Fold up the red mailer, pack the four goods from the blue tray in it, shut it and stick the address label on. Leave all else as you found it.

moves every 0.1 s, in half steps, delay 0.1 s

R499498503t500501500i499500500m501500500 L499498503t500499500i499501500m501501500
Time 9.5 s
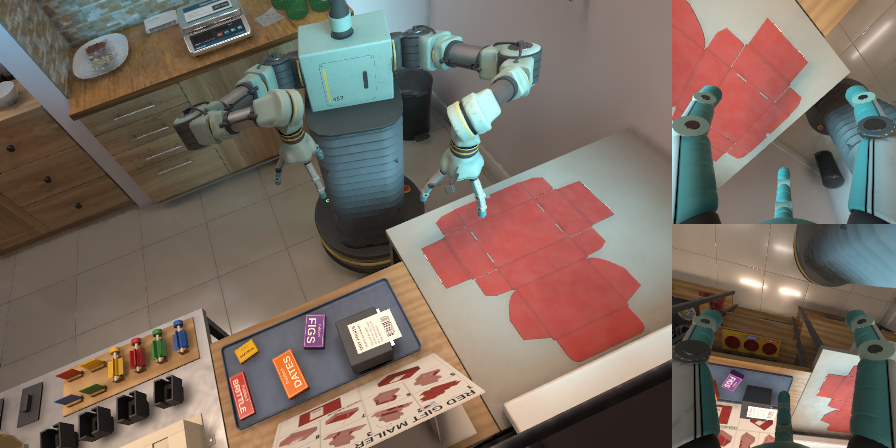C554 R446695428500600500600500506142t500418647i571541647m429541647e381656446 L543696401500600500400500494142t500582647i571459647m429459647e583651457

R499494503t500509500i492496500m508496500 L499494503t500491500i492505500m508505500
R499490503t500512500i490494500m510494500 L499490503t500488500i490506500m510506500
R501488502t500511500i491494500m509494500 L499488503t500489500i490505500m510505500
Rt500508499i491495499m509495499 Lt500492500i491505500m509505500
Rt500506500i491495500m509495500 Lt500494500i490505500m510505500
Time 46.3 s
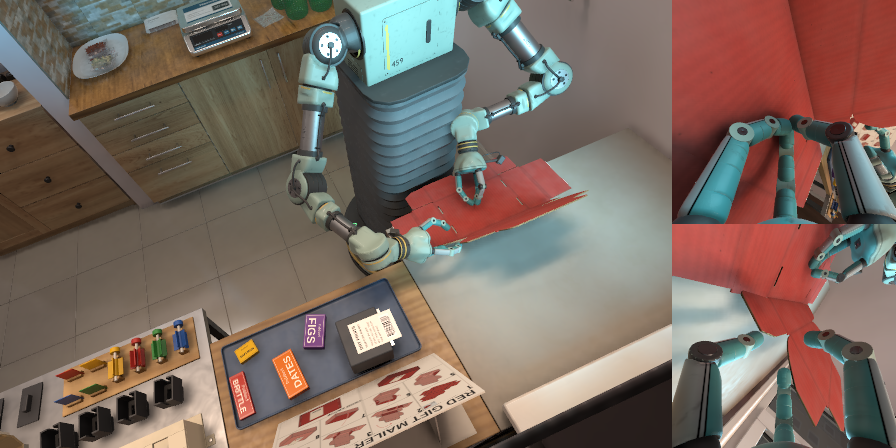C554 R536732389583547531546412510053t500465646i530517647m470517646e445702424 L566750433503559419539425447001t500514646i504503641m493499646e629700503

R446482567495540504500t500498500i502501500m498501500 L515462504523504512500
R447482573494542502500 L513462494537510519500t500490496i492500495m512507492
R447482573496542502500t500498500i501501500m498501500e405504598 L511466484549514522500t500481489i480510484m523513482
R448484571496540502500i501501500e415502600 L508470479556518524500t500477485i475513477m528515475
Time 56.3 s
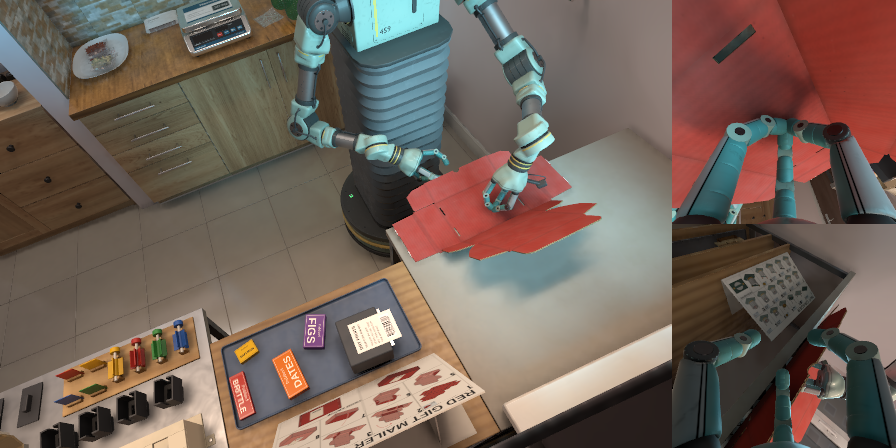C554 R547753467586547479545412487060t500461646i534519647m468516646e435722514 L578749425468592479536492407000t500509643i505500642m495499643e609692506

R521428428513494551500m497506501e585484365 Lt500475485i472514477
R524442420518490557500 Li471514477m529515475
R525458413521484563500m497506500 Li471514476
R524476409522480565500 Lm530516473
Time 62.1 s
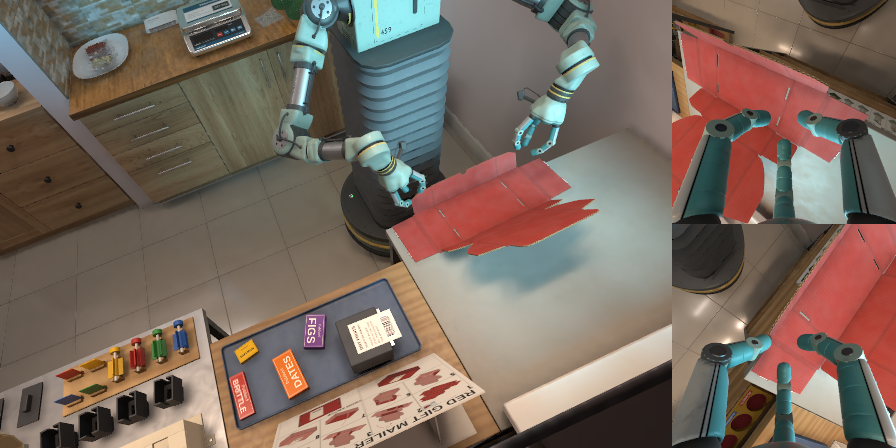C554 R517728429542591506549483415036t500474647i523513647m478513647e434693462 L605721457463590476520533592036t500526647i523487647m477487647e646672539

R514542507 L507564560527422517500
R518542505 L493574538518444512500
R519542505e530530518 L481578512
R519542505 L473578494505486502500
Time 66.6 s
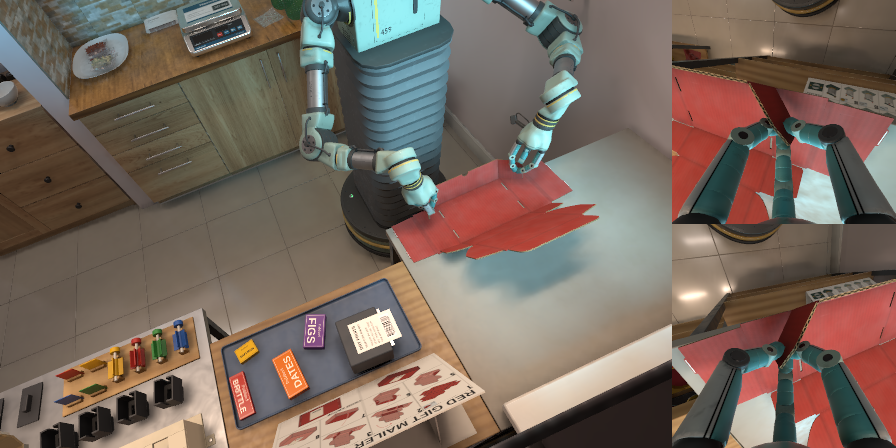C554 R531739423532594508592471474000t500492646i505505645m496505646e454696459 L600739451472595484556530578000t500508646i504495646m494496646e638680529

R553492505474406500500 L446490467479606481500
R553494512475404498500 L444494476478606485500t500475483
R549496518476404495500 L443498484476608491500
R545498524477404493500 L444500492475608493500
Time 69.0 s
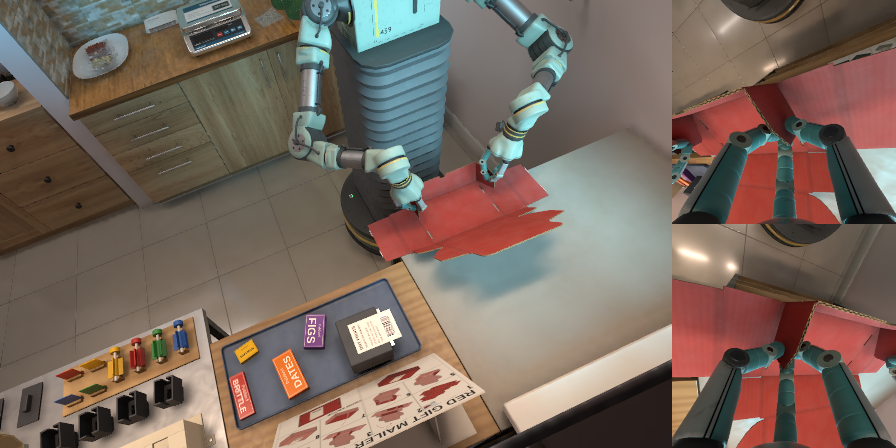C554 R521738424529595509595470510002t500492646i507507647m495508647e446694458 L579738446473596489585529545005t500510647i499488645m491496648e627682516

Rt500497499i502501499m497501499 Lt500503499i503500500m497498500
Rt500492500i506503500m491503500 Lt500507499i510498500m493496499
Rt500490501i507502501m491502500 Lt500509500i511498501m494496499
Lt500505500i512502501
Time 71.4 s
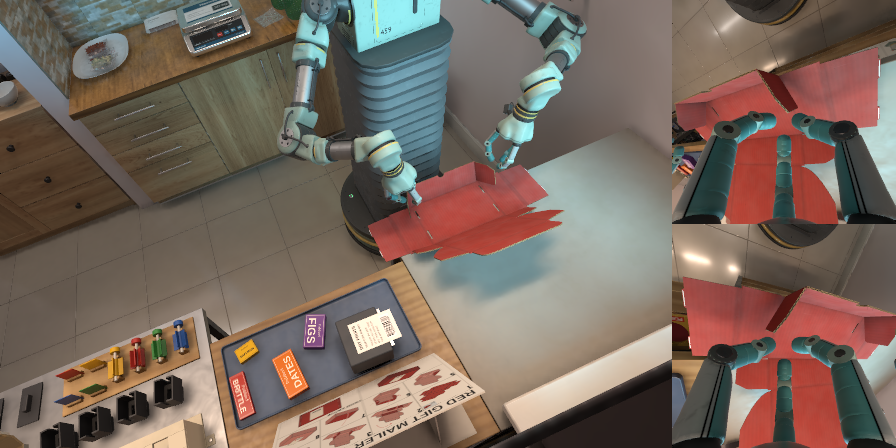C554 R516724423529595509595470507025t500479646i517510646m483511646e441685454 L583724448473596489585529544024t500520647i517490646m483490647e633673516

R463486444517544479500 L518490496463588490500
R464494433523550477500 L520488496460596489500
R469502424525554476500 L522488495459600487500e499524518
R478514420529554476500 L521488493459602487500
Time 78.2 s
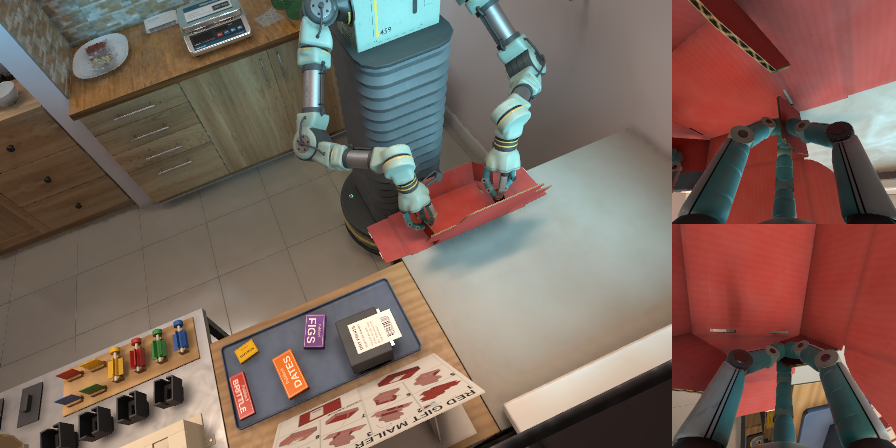C554 R526739410528594480490482402000t500495645i505503646m491505644e451695458 L579738427496594466588520544000t500510642i504498645m495498646e611695511

R547500512512582493500 L463510464485400526500
R543500508510570493500m527484478 L468510466484412522500t500483490
R520496502505532496500 L485504485492460512500m530519471
R495492498500488500500 L502496506502514499500t500486492i475514478m526517477
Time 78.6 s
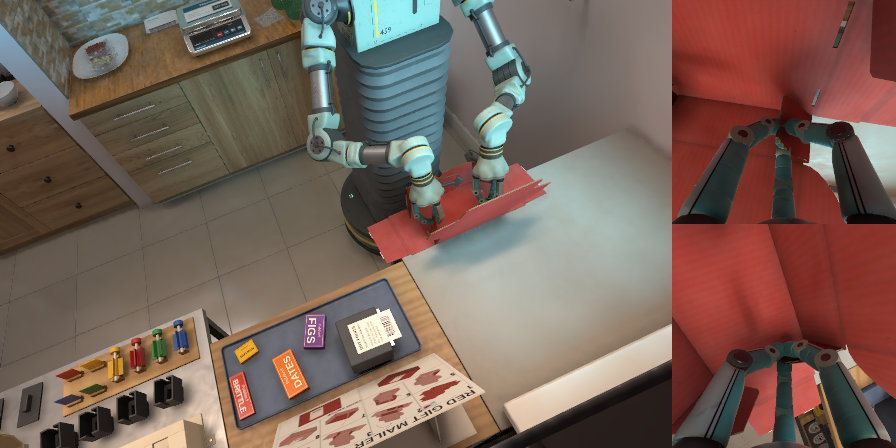C554 R533739411520595476449489415000t500495646i506502646m492506644e460697459 L573739422504592461551531580000t500510642i505498645m496496646e600698507

R473490494495452504500 L517490523512560488500t500490495i479512483m522514482
R462488493493432505500 L529486531517586484500t500493498i483509488m517511487
R458486479490424502500 L542484527512598482500t500498500i488506492m513508491
R456486465485422496500 L558482518503604481500t500500501i493504495m509505494
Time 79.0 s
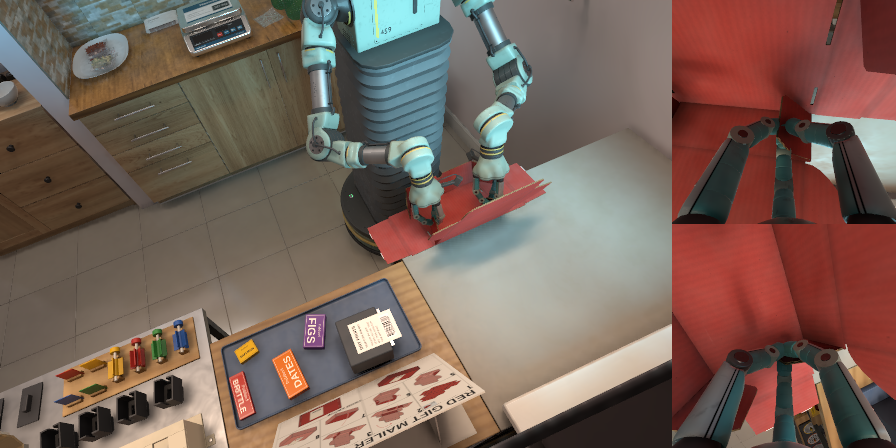C554 R531739411521595478461487409000t500495646i506502646m492505644e458696458 L574739423502593464565526572000t500511642i505498646m495497646e603696507

R458486453483426490500 L567482508494602485500
R462486449482434488500t500520486i475486479m522487483 L568482501491594489500i492504495
R472488462487452490500t500508496i489494494m509495495 L550484500491568493500t500499500i496501497m506503496
Rt500499500i501500500m500501500 L530488500t500503501i504496500m497497499
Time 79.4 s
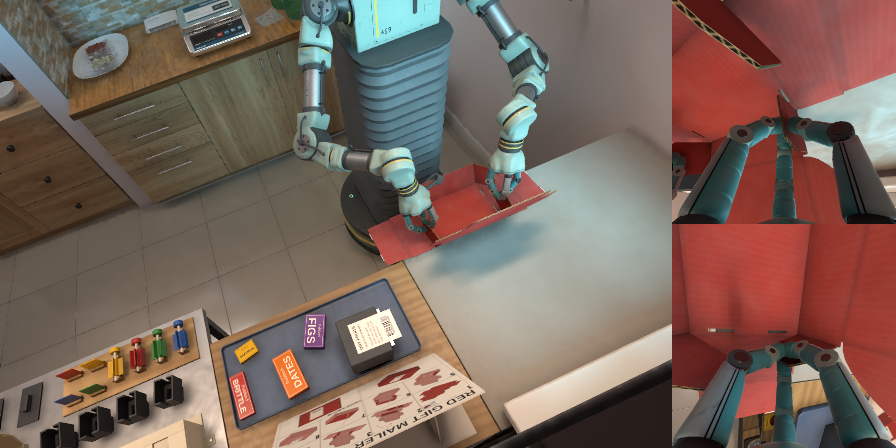C554 R525737404533593481499480402000t500495646i506503646m492505644e449693457 L583737425492594466594518528001t500513644i506498645m494497646e614691510

Rt500498500i502501500m499501500 Lt500506502i510493501m490494500
Rt500497499i502501499m498501499 Lt500506502i511493502m489494501
Rt500496499i503501499m498501499 Li508495501
Rt500488500i508505500m491505500
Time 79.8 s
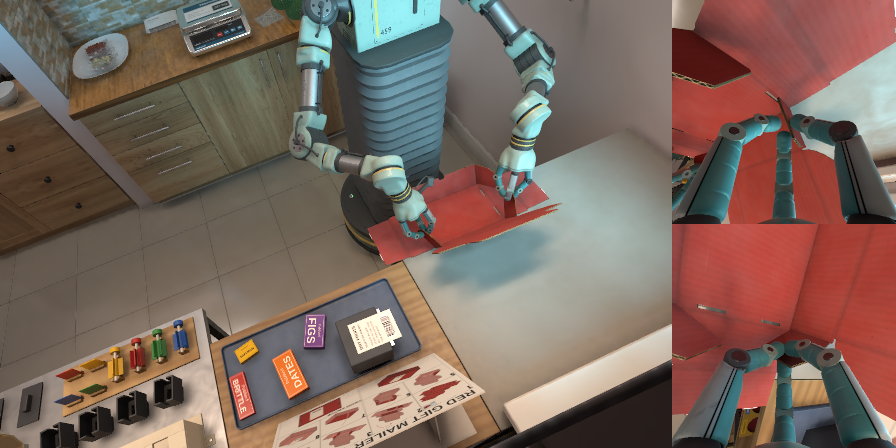C554 R523736401537591482510477403005t500492646i508504646m489507645e447692457 L587736425487593466598517511016t500518646i513493646m487493646e617690511

Rt500488501i508505501m490506501 Lm498499500
Rt500492501m492504502
Ri503503501m498501502
R499494503m502498501 L500494504
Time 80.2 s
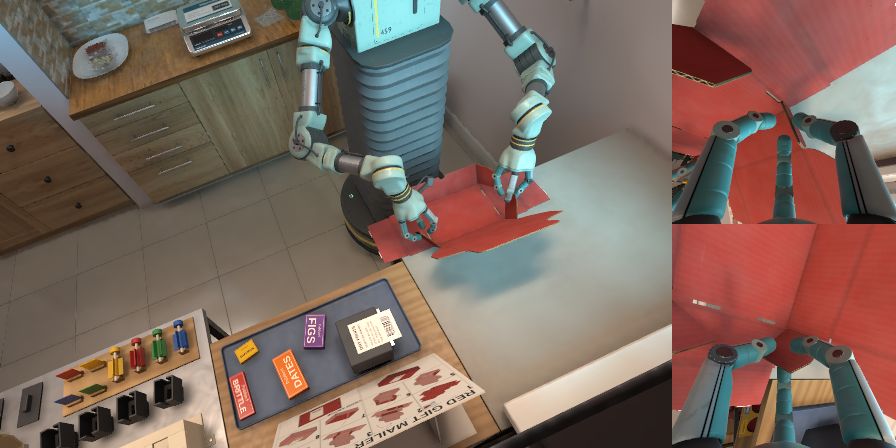C554 R523736401537591482510477403025t500480646i516508646m480512646e447692457 L587736425487593466598517511023t500520647i517490646m483490647e617690512

R490474507i501501500m504498500 L503472512
R480446513 L505446522
R469420518e468470488 L509418531e531472506
R463408520 L512408536
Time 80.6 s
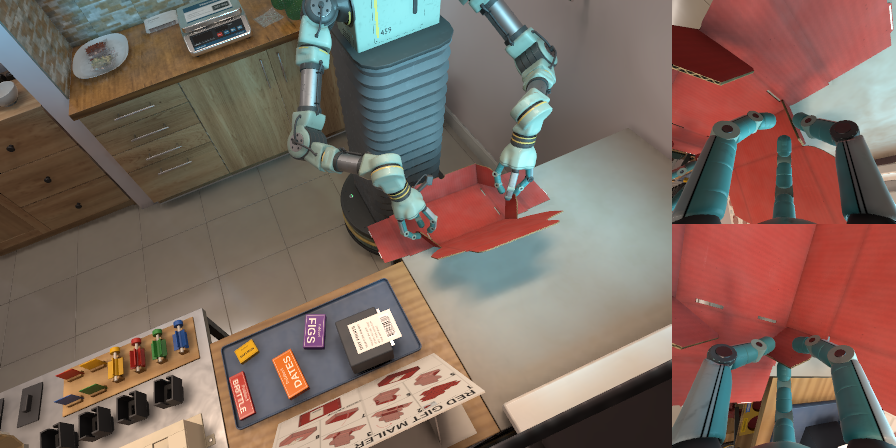C554 R522734402537591482510477403025t500480646i517510647m482511647e445691456 L587733426487593466598517511023t500520647i517490646m483490647e619689512

R470426517 L509424531
R482454510
hold
hold
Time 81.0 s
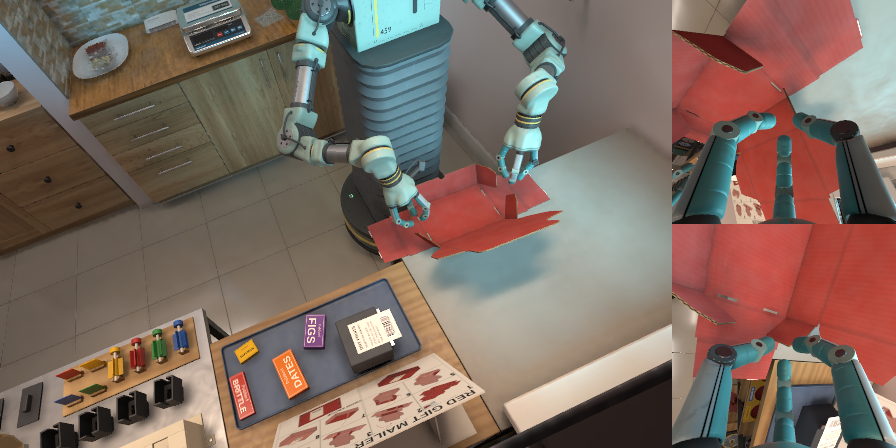C554 R517722404537591482510477403025t500480646i517510647m483510647e440686455 L588721431488593465598517511023t500520647i517490646m483490647e624684513

L501496502
hold
hold
hold
hold
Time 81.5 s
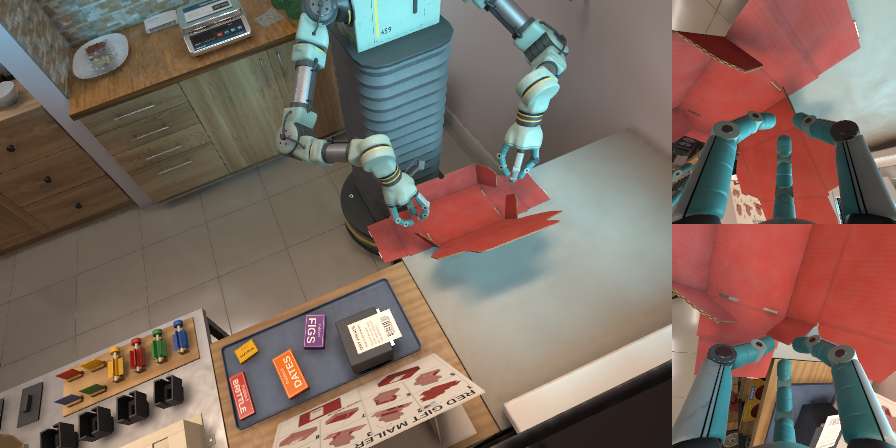C554 R517721404537591482510477403025t500480646i517510647m483510647e440686454 L589721431488593466598517511023t500520647i517490646m483490647e624684513

R500498500 L500498500
hold
hold
hold
hold
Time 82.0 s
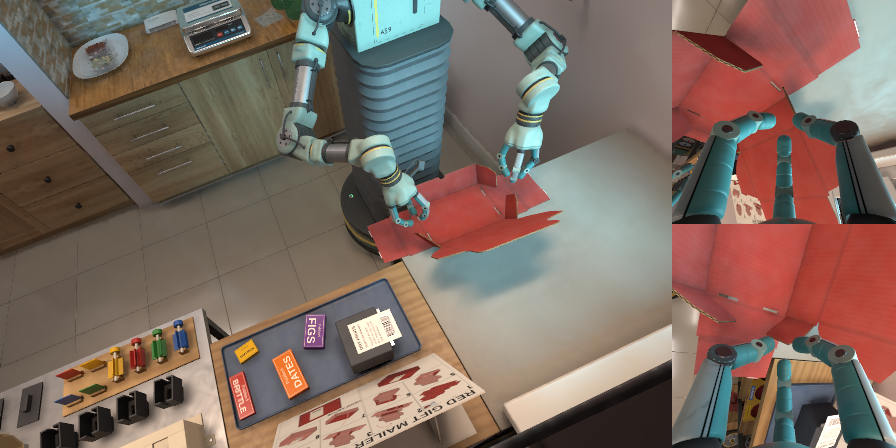C554 R517722404537591482510477403025t500480646i517510647m483510647e440686454 L589721430487593466598517511023t500520647i517490646m483490647e624684513

B503499498
B510494492
B518489486
B521488484
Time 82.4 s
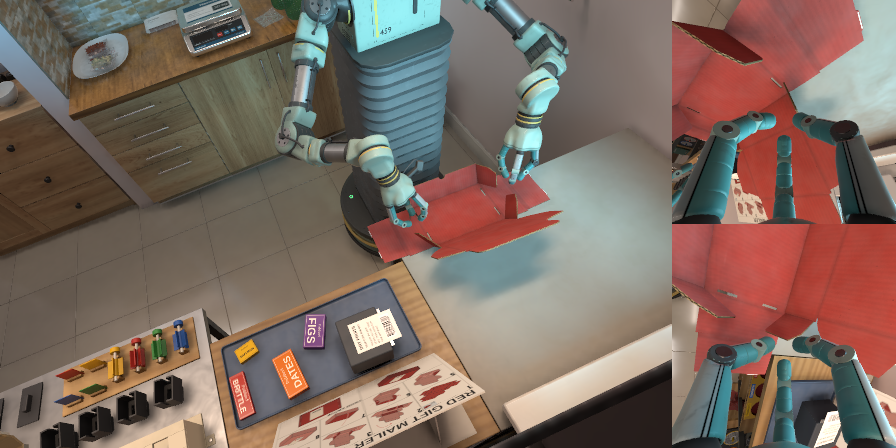C554 R515721402537591481509477403025t500480646i517510647m483510647e439686453 L587720427487593465598518509023t500520647i517490646m483490647e623684510

B516492489
hold
hold
hold
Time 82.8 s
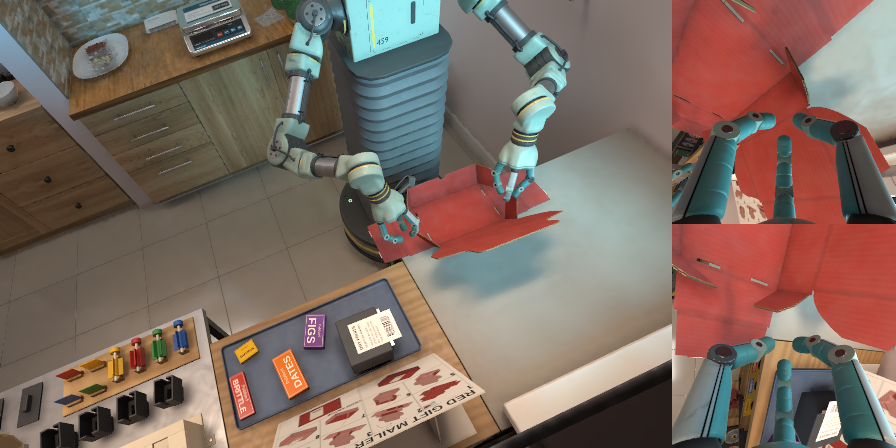C554 R509723393537591481506478403025t500480646i517510647m483510647e434686448 L581721416486593467598517507023t500520647i517490646m483490647e621684499

R502492510498500501500
hold
hold
hold
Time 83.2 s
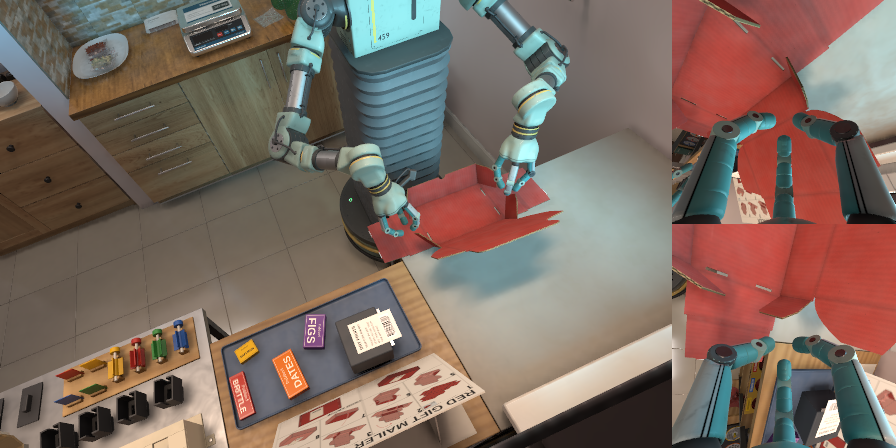C554 R510721396536591480506477403025t500480646i517510647m483510647e434686449 L582720419486593466598517507023t500520647i517490646m483490647e621684500

hold
hold
hold
hold
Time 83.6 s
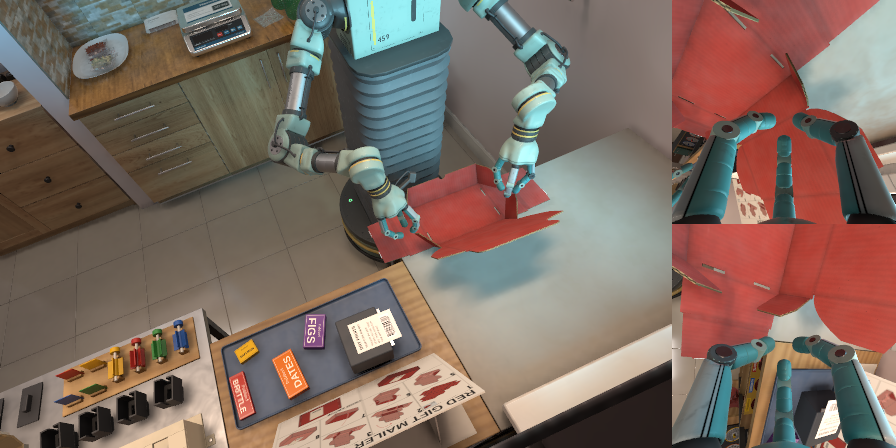C554 R510721395536591481506477403025t500480646i517510647m483510647e434686449 L582721419486593466598517507023t500520647i517490646m483490647e621684500

hold
hold
hold
R478504536482488504500t500492500i508504500m492504500 L467498505508496508500
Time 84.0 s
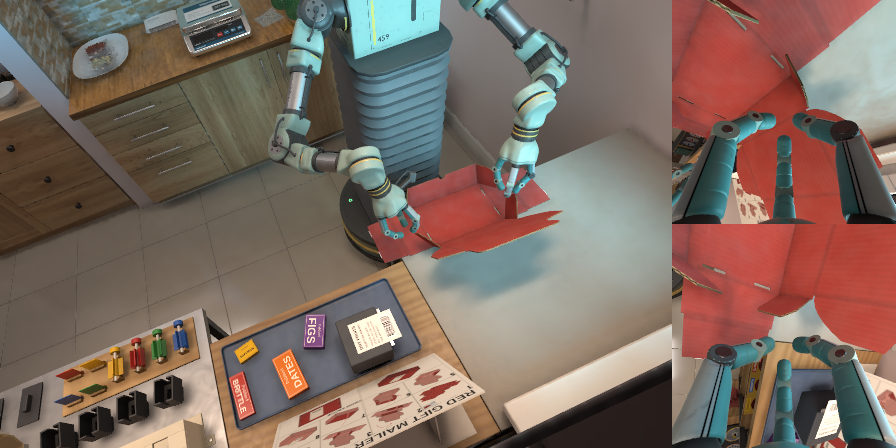C554 R510722395536591481506477403025t500480646i517510647m483510647e434686449 L582721419486593466598517507023t500520647i517490646m483490647e621684500

R458512569464474507500t500488500i511506500m490506500 L432500510515492515500
R435522602446460511500t500490500 L393504514524486525500
R425526618436454513500m495503500 L369506515530484528500
R422536628429454513500 L359510516533482531500
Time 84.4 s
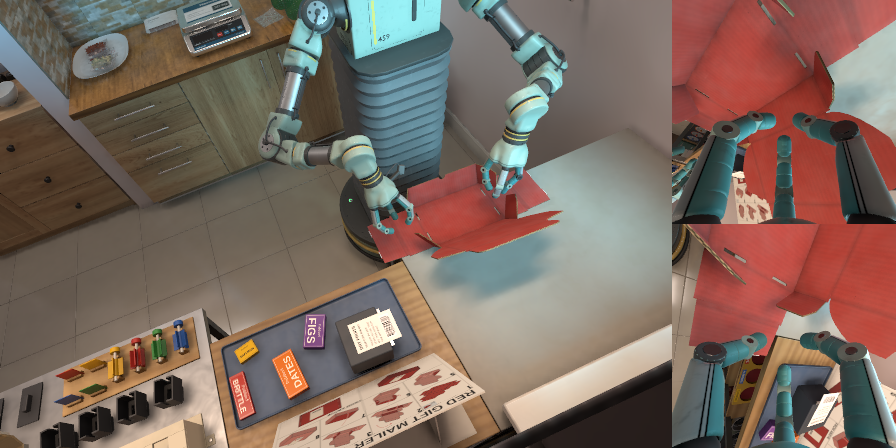C554 R503724404536588469520460411046t500469647i527515647m474515647e425689455 L572721420480594473596525513023t500520647i517490646m483490647e618683497

R426548630428458510500 L363518516533482531500
R443564621433472501500 L393534514526486524500e433524472
R462578604440488493500 L429550511516490517500e443536490
R479590588445502485500e479578703 L457564508509494511500
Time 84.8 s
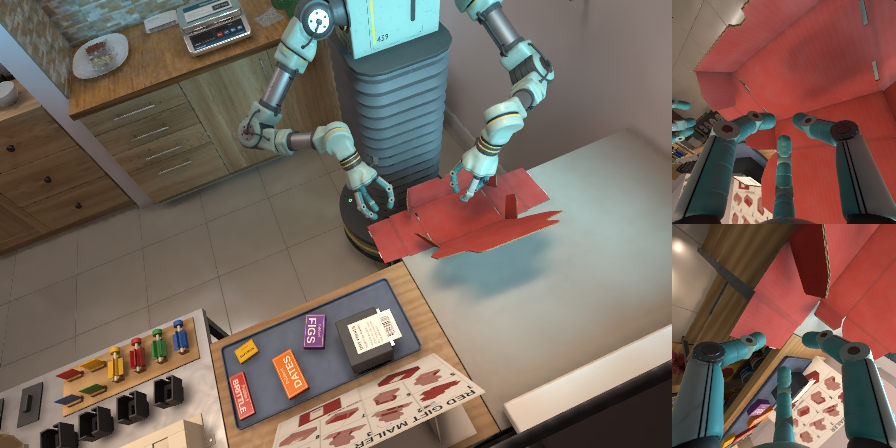C554 R492732422541574446537433436048t500468646i528516647m473516647e406695478 L552725422468594486590535526023t500520647i517490646m483490647e608684490

R493604573447512479500e530602734 L480580504
R497614558450518476500e581612757 L493590503
R499618538450520476500e628606743 L497588503
R501612517455518478500e660590703 L502580504
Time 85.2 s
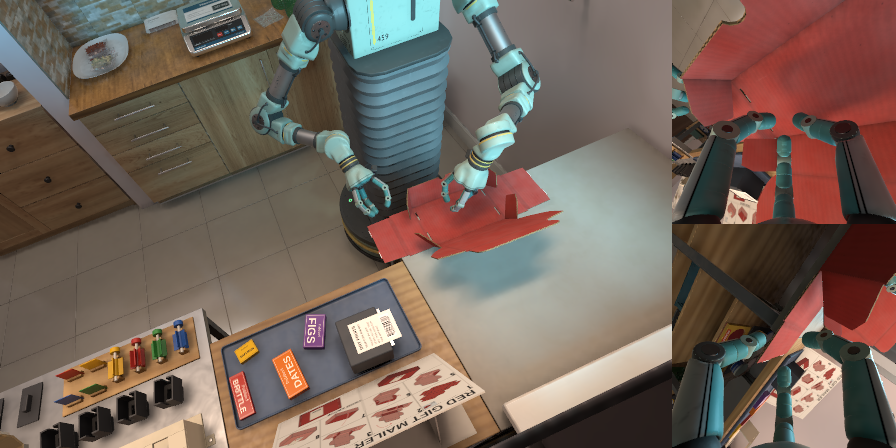C554 R492747431545551427525414456048t500468646i528516647m473516647e406708511 L548738423464593488588537529023t500520647i517490646m483490647e602691491

R507592495465514485500e652568628 L501564502
R515564474478510490500 L501548502
R522536455487506495500 L501538502
R523516447 L501532502
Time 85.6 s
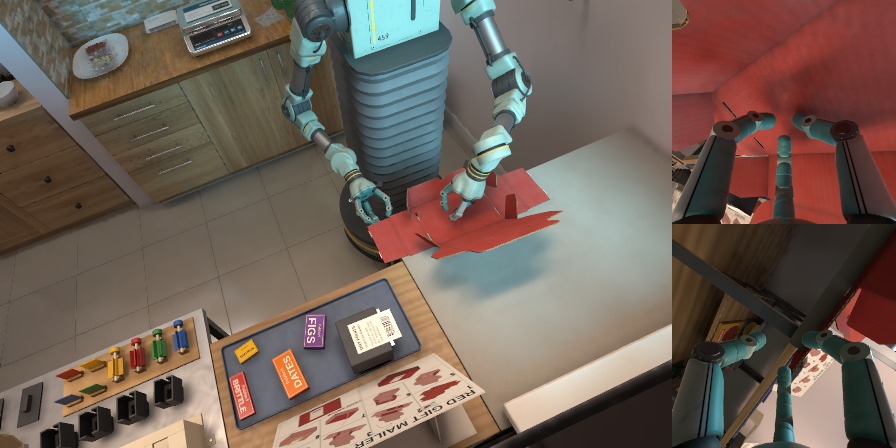C554 R493760430543533416515406471048t500468647i528516647m473516647e428720535 L548748423464593488588538529023t500520647i517490646m483490647e598696494

R516504456 L499524503
L497520503t500505502
Lt500509504
R502498495 Lt500512505
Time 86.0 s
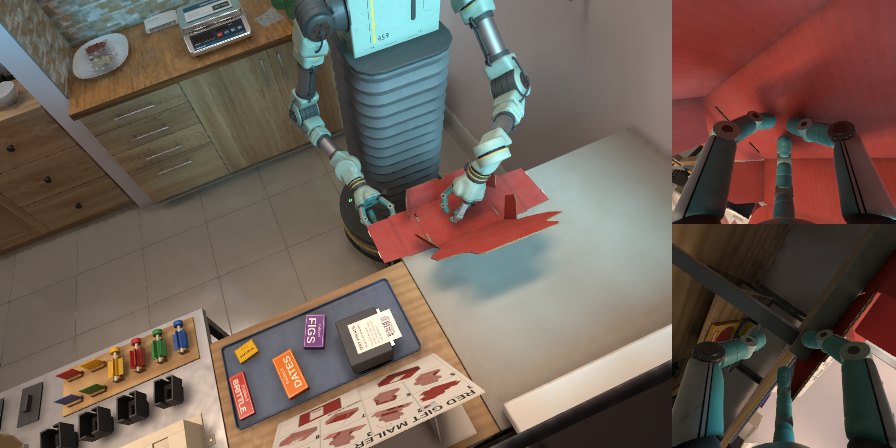C554 R495762424542531415514405473048t500468646i528515647m473516647e434723531 L548750423465593487588538529018t500512642i517490646m483490647e597697494

Ri499501500 Lt500514506
Lt500515507
R499494498502500499500t500497500i502503500m497501500 Lt500517508
R498472496505494502500i502504500 Lt500518508
R497448493509488505500t500496500i504505500m496502500 Lt500519508
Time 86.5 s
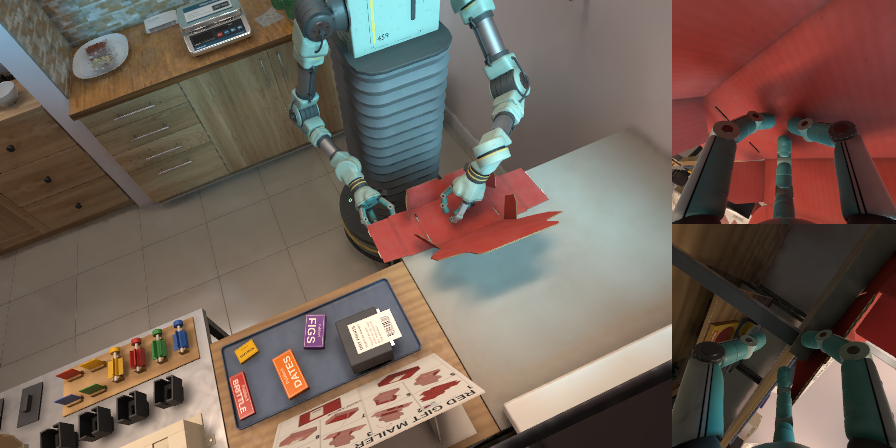C554 R495762423542531415514405473049t500467647i528515646m472516647e434723530 L548750422464593487588538529019t500513643i517490646m483490647e597697494

R500428491514480507500t500495500i507507500m496503500 Lt500520508
R507420491517474508500 Lt500521508
R521418493517464510500t500494500i509510500m494504500 Lt500523508
R539422498516458511500t500497500m496502500 Lt500523508
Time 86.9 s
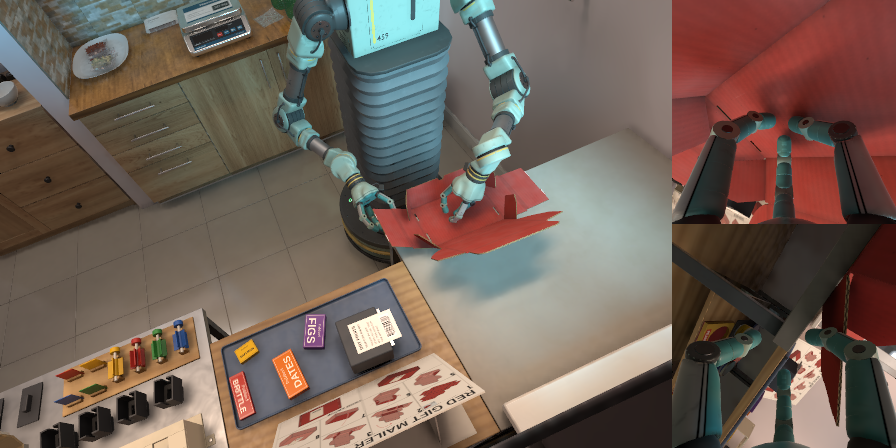C554 R495753422548536420519407469060t500462647i533517646m468519647e419717519 L548749422464593487588538529020t500515644i517490646m483490647e597697494

R554430505520462515500t500495500i509510500m495503500 Lt500524508
R558446512523474518500t500496500i508508500 Lt500525507
R524476509516496513500 Lt500525507
R484504503512514502500t500496500i507504499m497502500
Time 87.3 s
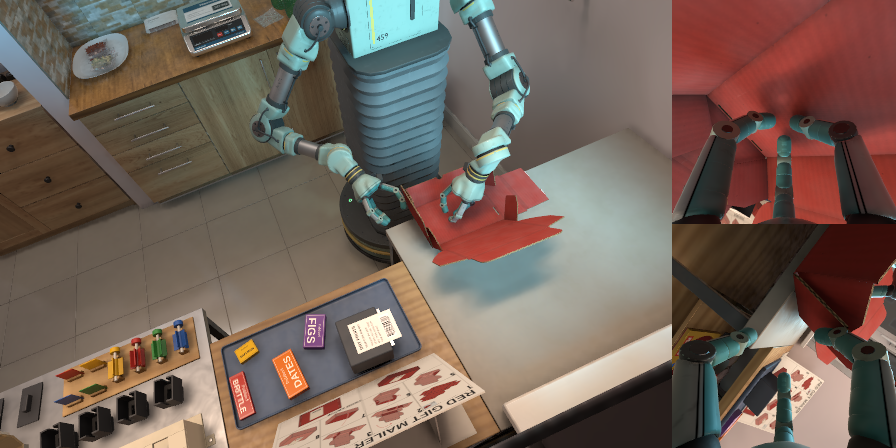C554 R502742422559547434531412465074t500456647i540526647m462522647e408706496 L548749422464593487588538529021t500516645i517490646m483490647e597697494

R466518502516530482500i506502499
R467516504529538466500t500496500i507501499m496502500e506522554 Lt500525507
R477512508538542453500t500497500i505500500e513526555
R484510509544544446500t500496500i505501500m495502500e514524553
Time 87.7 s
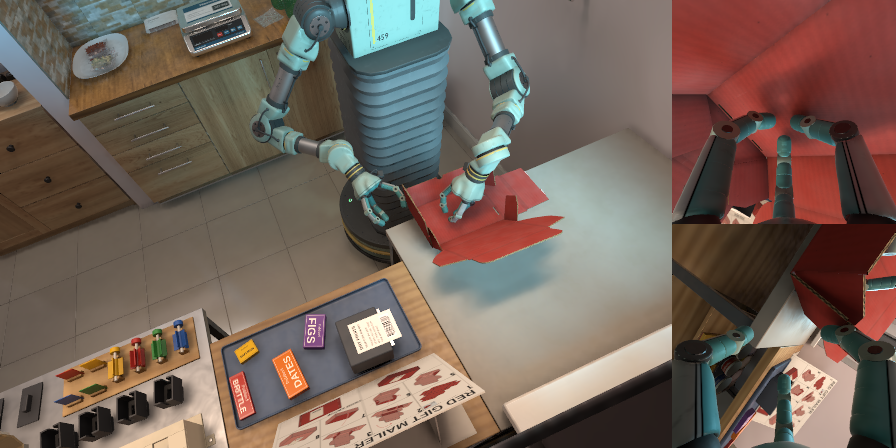C554 R500744423555550433522414454083t500452647i546528646m460524647e408708499 L547749422464593487588538529021t500517645i517490646m483490647e597697494

R487510510545544443500i503500500e519526555
R489508509545544443500t500495500i504501500m496503500
R489508509545544443500m497502500 Lt500525507
R490508511547544442500t500495500i504502500m496503500
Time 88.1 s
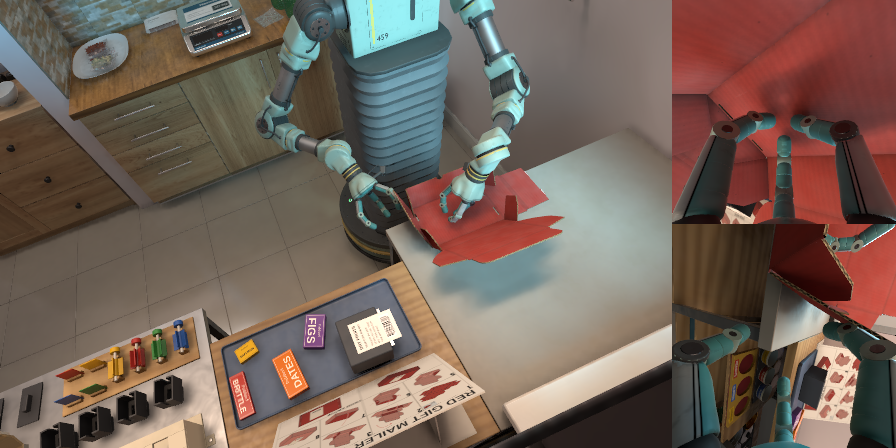C554 R497745424554550432485426434091t500448647i549528646m455526647e411711507 L547749422464593487588538529021t500517645i517490646m483490647e597697494

R488510512547544442500t500497500
R488510512548544444500t500496500i504502500m496502500
R488510512544542446500i502501501
R489508509539538450500i499500501
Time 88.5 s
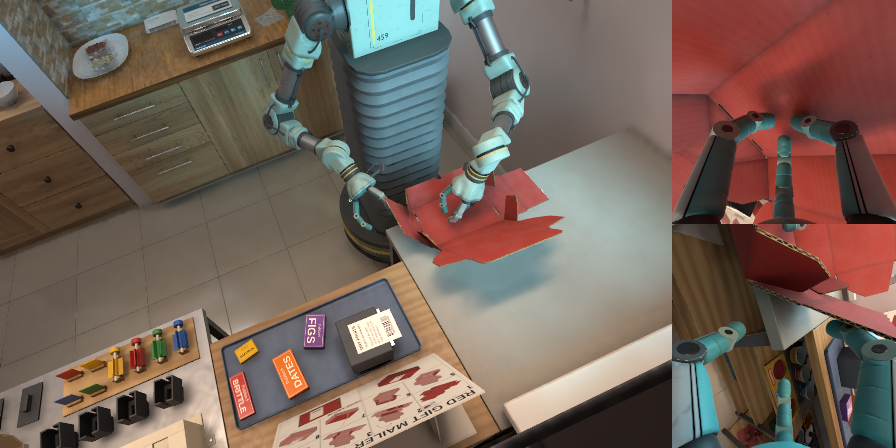C554 R495747426554551432450455426100t500443647i553530646m451528647e415715516 L547748422464593487588538529021t500517645i517490646m483490647e597697494

R492504508528528464500i497499500 Lt500526507
R497502503517516479500
Ri498499500
hold
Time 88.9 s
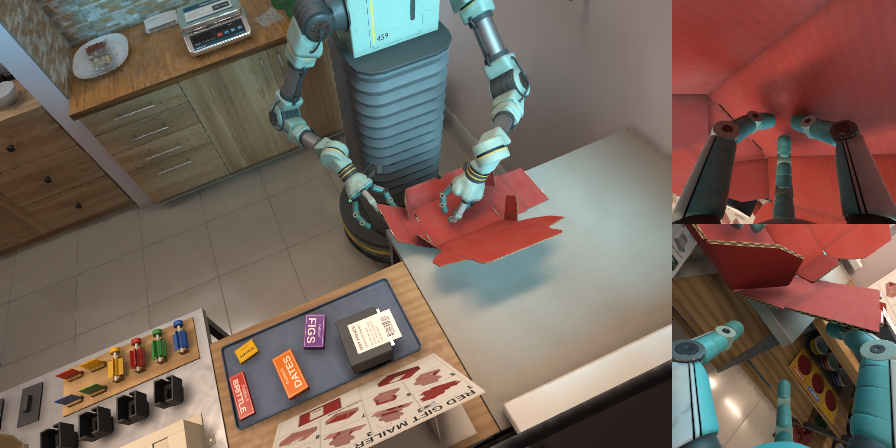C554 R494748427553551432430481431102t500442647i551530647m450529647e419717522 L547748422464592487588538529022t500517645i517490646m483490647e597697494

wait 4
R502498499
hold
R502500499
Lt500526506
hold
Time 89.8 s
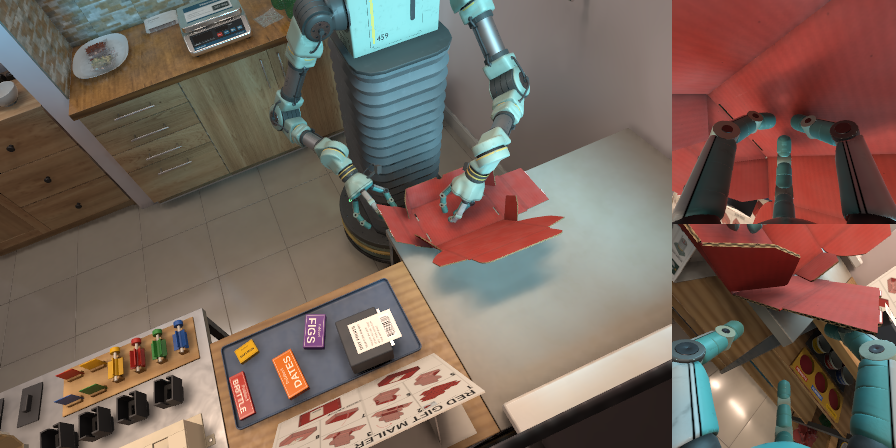C554 R494748427553551432429483431101t500442647i550529647m450529647e419717522 L547748422464593487588538529022t500517645i517490646m483490647e597697494

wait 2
L503500507t500525507
L502478506502498499500
L502450504
L502422504t500519505
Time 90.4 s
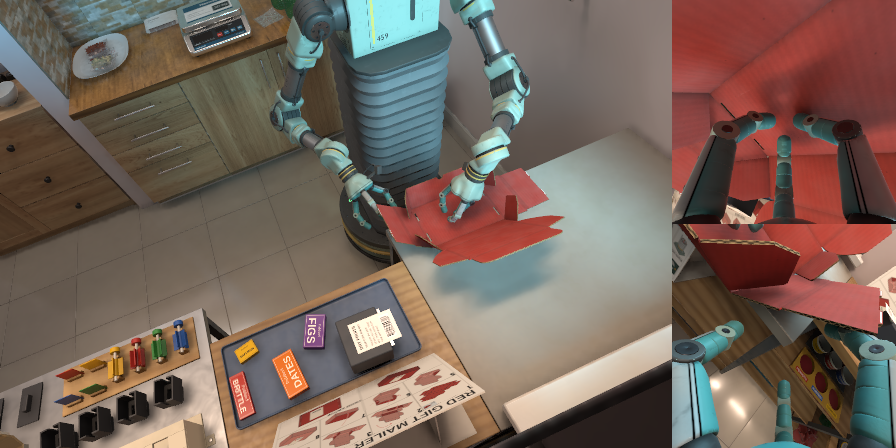C554 R494749427553551432429483431101t500442647i550529647m450529647e419717522 L547747422464593488588538529025t500523647i517490646m483490647e597696493

L503386503t500509502
L511362504497502499500t500488497i501499500m499499500
L547374508491506493500t500482496
L589406514483512486500t500484496i502499500m498499500
